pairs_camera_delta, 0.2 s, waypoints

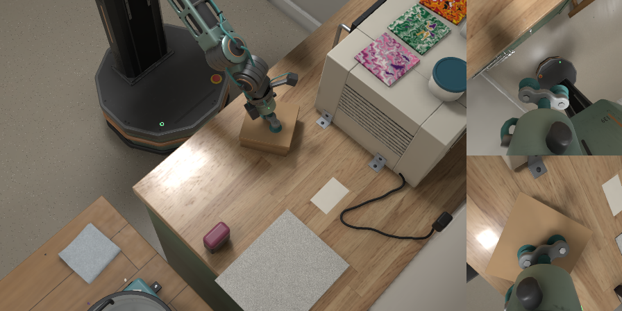R 103 -87 1432, 33 54 77, 42 65 -64, 0. L 47 -444 1413, -12 52 85, -99 -13 -6, 40. Camera 1309, 0 -43 -90

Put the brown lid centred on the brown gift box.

R: position x=+0 y=+4 z=+8 rotation rx=+2.9 ry=-1.0 rz=-0.1 | L: position x=+0 y=+0 z=+0
